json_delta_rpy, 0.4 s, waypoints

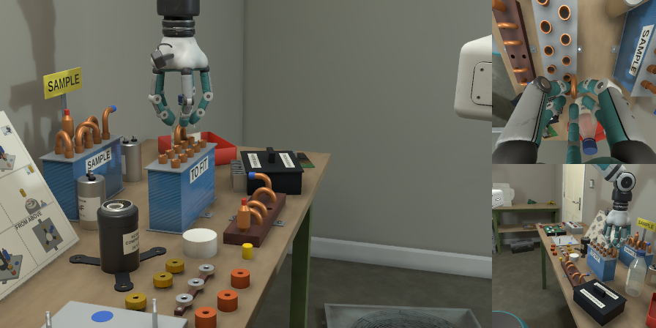R 716 -35 170, 0 0 -100, 80 -61 0, 30, tips 0 -24 147, 22 -7 147, 13 18 147, -13 18 146, -21 -7 147. Base. Camera 22 862 414, 50 -82 -29, -85 -52 1

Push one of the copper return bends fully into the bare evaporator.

{"arm": {"position": {"x": -0.4, "y": 0.5, "z": -2.9}, "grip": 0.22, "thumb": {"thumb_x": 0.0, "thumb_y": -1.4, "thumb_z": 0.0}, "index": {"index_x": 2.4, "index_y": -0.7, "index_z": 0.3}, "middle": {"middle_x": 2.1, "middle_y": 2.9, "middle_z": -0.8}, "ring": {"ring_x": -1.6, "ring_y": 2.0, "ring_z": 0.4}, "little": {"little_x": -3.2, "little_y": -1.1, "little_z": 0.5}}, "base": {"forward": -0.1, "left": 0.0, "turn_left": 0.0}}
